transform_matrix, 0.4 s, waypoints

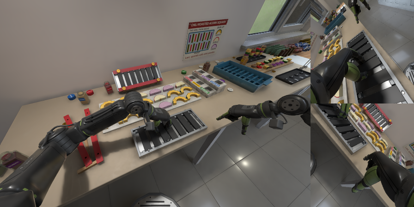R 420 -362 63, -2 1 -100, 71 71 -1, 71, tips 15 -12 123, 15 104 124, 6 43 74, -10 41 66, -22 39 59. L 412 -34 43, -5 -3 -100, -41 91 0, 27, tips 15 -25 124, 24 -67 125, 7 -66 125, -10 -43 56, -22 -42 51. Base. Head 0 44. Camera 104 -2 513, 72 0 -70, 0 -100 0
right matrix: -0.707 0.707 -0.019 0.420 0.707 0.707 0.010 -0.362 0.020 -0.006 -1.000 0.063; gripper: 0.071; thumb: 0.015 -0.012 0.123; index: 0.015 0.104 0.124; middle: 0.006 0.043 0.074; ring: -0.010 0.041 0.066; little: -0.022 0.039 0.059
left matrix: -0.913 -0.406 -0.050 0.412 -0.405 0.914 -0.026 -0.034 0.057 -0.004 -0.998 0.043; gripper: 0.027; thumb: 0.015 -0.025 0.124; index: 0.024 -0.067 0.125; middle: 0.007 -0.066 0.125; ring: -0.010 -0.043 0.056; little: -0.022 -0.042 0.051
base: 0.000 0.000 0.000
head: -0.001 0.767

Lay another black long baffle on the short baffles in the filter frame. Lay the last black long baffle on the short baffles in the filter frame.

right index: 0.015 0.105 0.124; middle: 0.006 0.043 0.075
left matrix: -0.914 -0.406 -0.001 0.410 -0.406 0.914 -0.002 -0.035 0.002 -0.002 -1.000 0.033; gripper: 0.012; thumb: 0.016 -0.040 0.120; index: 0.023 -0.060 0.123; middle: 0.006 -0.058 0.122; ring: -0.011 -0.043 0.056
